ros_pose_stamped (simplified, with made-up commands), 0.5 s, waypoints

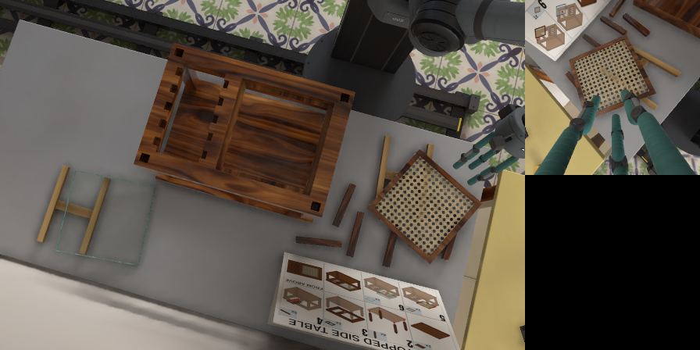R 406 260 136, 44 -27 -86, -18 -96 21, 44. Base. Camera 735 -178 1350, -15 -4 -99, -27 96 0
pose: {position: {x: 0.4060, y: 0.2602, z: 0.1360}, orientation: {x: 0.961, y: -0.063, z: 0.237, w: 0.125}}
gripper: {position: 0.0443}
base: {forward: 0.0000, left: 0.0000, turn_left: 0.000}

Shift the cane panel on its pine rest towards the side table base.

pose: {position: {x: 0.3901, y: 0.2724, z: 0.0880}, orientation: {x: 0.965, y: 0.024, z: 0.232, w: 0.122}}
base: {forward: 0.0000, left: -0.0003, turn_left: 0.000}
